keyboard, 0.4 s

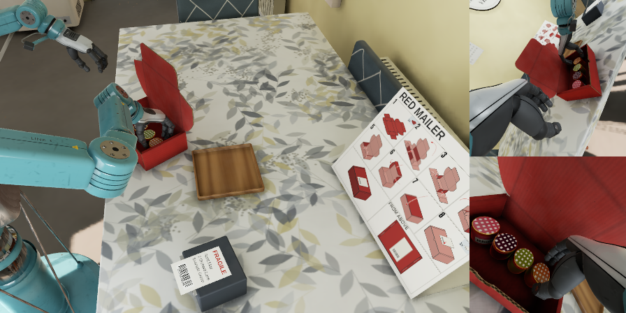R -248 771 833, -3 100 -3, 78 4 63, 52, tips 15 13 124, 21 80 125, 4 81 126. L -459 657 1045, 17 98 12, -97 14 19, 35, tips 15 -22 124, 21 -72 125, 4 -72 125. Base. Camera 831, -1 71 70, 100 1 0

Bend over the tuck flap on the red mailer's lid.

R> d6 r103 w6 i1 l2 x12 thumb 0 9 -1 index 0 -5 0 middle 0 -5 -1 L> d49 r24 s1 k12 q12 l2 x4 thumb 0 -6 0 index 0 3 0 middle 0 5 0
